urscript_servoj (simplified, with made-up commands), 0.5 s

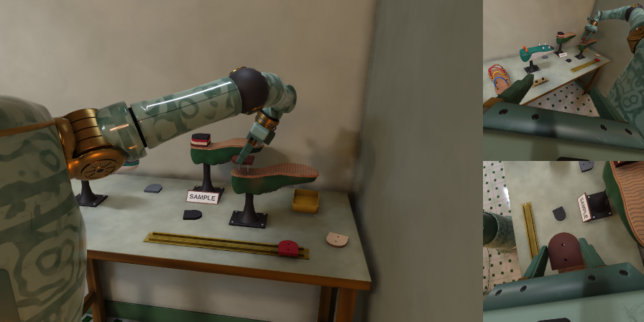R joints 49 112 -71 61 -58 95 -132, 261 -707 218, 37 34 -86, 70 -72 2, 59. L joints 57 55 -30 128 -83 67 -51, 405 95 346, 6 -94 -33, -100 -4 -7, 110. Torso joints 284. Base. Camera -555 -99 576, 75 -56 -34, -59 -81 2
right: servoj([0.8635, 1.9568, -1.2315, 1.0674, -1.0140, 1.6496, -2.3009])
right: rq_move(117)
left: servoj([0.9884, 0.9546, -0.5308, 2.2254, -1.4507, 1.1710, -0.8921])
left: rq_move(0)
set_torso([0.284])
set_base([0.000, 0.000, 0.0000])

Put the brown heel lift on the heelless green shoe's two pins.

right: servoj([0.8709, 1.9445, -1.2529, 1.0648, -1.0031, 1.6301, -2.3024])
right: rq_move(140)
